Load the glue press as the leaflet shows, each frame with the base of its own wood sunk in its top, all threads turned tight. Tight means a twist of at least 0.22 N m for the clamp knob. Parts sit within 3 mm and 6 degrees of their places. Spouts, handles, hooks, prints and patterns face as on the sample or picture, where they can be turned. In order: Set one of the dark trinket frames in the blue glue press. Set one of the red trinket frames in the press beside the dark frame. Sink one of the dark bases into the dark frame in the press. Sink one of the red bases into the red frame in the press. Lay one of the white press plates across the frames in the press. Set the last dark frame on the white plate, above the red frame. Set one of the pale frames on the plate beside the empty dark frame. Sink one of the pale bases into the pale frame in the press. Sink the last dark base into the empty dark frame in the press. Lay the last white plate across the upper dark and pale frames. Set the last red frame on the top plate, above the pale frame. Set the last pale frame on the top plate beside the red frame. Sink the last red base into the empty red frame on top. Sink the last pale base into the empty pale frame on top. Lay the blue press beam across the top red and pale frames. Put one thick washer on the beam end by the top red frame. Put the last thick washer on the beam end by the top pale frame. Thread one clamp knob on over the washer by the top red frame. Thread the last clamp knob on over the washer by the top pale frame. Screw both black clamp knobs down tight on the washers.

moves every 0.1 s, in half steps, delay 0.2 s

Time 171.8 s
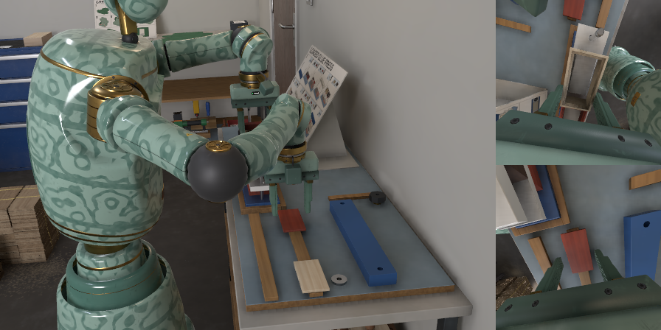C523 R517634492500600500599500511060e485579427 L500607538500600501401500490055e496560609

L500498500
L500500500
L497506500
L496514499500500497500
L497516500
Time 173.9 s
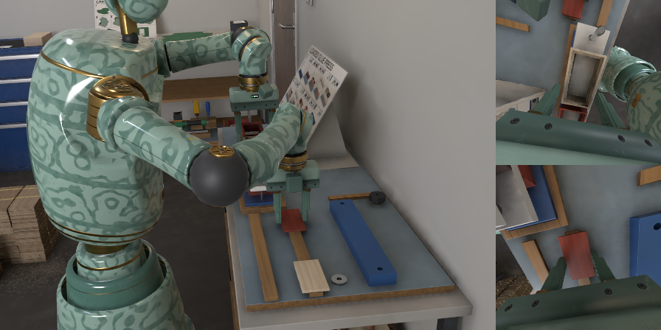C523 R517639493499600500599501511047e485581427 L500604538501600501401501487066e495557610

R499496502 L504468547500480500474
R499486502 L504484568500476500500
R499468502 L505492586500474500500
R497442500 L506496597500472500500
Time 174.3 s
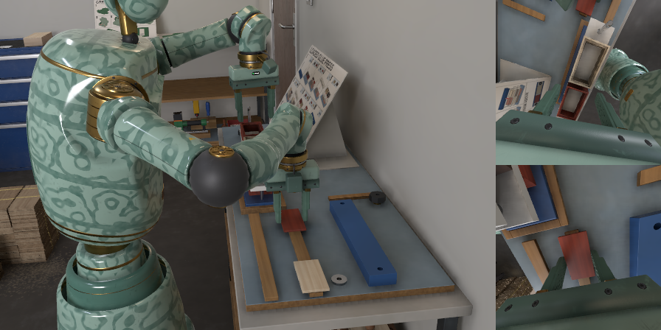C523 R517638493499600500599501511047e485581427 L501596547501600501404501473040e492550620

R499416502 L507498606502472501500e465502595
R499400502 L509498610502472501500e458506594
R498394506500500500500 L511498611500472500500e451508589
R493394518 L509496610500472500500
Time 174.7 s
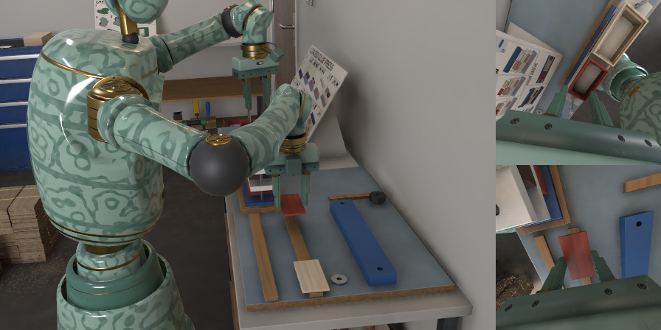C523 R517624493500600500599500511047e486572427 L503595569500600501412501453040e484550641

R489402532 L509498610502472501500
R485414554 L509498613502472501500
R477434576 L509498610503470500500
R471458590 L509500610503470500500
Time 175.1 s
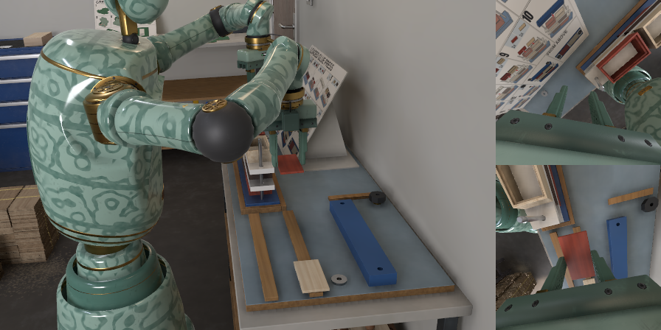C523 R515602498500600500599500511047e490558433 L505594594500600501424500435040e471551659

R469478599 L510502608500468500500
R470490601 L509514594500468500500
R471494603 L510528580501466498500
R470496601 L507552565503468500500
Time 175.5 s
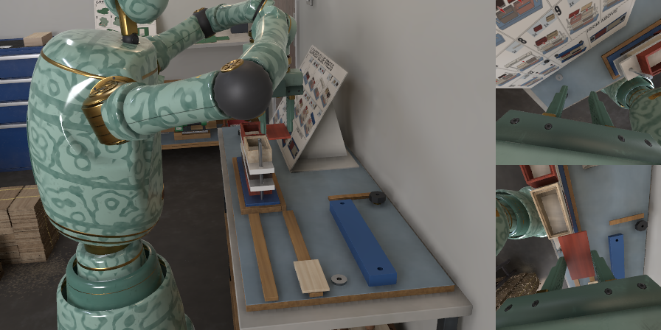C523 R509594518500600499599500511047e499549450 L507595617500600500441500419040e457555670

R470496601e526486595 L505574555501470498500
R470494601e520492596 L504592537500472500500
R470498601 L501602518500472500500e490552510
R473516591 L499604507501472498500
